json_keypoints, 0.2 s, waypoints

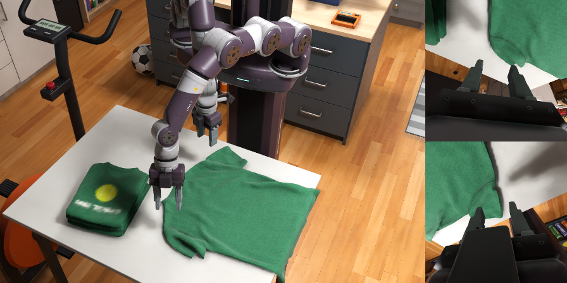R 314 19 919, -1 -1 -100, -34 -94 1, 50. L 622 58 928, 31 15 -94, -43 90 0, 50. Base. Camera 1300 578 1984, -63 -35 -69, -47 88 -1
{"right": {"points": [314.5, 19.5, 1039.3, 325.8, 51.6, 919.1, 301.7, -14.0, 919.6]}, "left": {"points": [584.7, 40.3, 1040.8, 606.7, 89.5, 928.1, 636.4, 26.6, 927.9]}, "base": [0.0, 0.0, 0.000]}

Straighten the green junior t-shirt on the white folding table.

{"right": {"points": [318.0, 22.5, 1040.5, 329.7, 54.9, 920.3, 305.6, -10.7, 920.6]}, "left": {"points": [583.8, 39.6, 1033.8, 605.8, 88.8, 921.1, 635.5, 25.9, 920.9]}}
